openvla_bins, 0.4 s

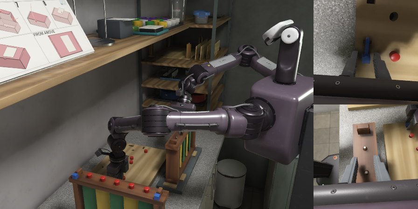R 98 111 1290, -21 95 -25, -94 -12 33, 30. L -167 349 1260, -1 93 37, 36 -35 87, 30. Base. Camera 828, 0 -93 -37

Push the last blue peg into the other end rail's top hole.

128 128 128 128 128 128 71 128 128 128 128 128 128 0 128 128 128
